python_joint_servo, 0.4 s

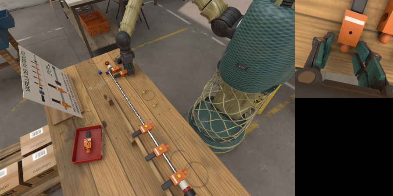R joints 160 55 -6 115 113 53 36, 578 -537 23, -1 0 -100, -25 -97 0, 50. Torso joints 565. Base. Camera 983 158 734, -38 -48 -79, -75 66 -4
arm.servo_j([2.788, 0.963, -0.100, 2.008, 1.973, 0.926, 0.633])
arm.gripper.move(0.050)
torso.move(0.565)
base.move(0.000, 0.000, 0.000)

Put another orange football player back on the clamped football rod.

arm.servo_j([2.786, 0.964, -0.098, 2.007, 1.973, 0.926, 0.633])
arm.gripper.move(0.007)
